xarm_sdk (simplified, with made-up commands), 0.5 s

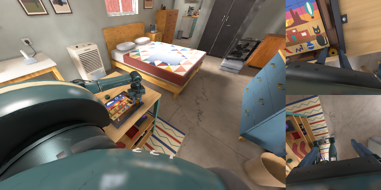R 356 -216 319, 0 0 -100, 0 -100 0, 110. L 430 385 53, 0 -1 -100, 89 -46 0, 36. Base. Head 39 44. Camera 93 52 573, 56 46 -69, 64 -77 0
right.set_servo_cartesian([356.1, -216.0, 318.8, -180.0, 0.0, 0.0])
right.set_gripper_position(850)
left.set_servo_cartesian([430.2, 385.4, 52.6, 179.8, 0.3, 62.9])
left.set_gripper_position(278)
base.move(0.0, 0.0, 0.0)
head.move(39.5, 43.9)

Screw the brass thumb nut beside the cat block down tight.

left.set_servo_cartesian([429.8, 385.2, 52.5, 179.9, 0.3, 107.3])
left.set_gripper_position(0)
base.move(0.1, 0.0, 0.0)
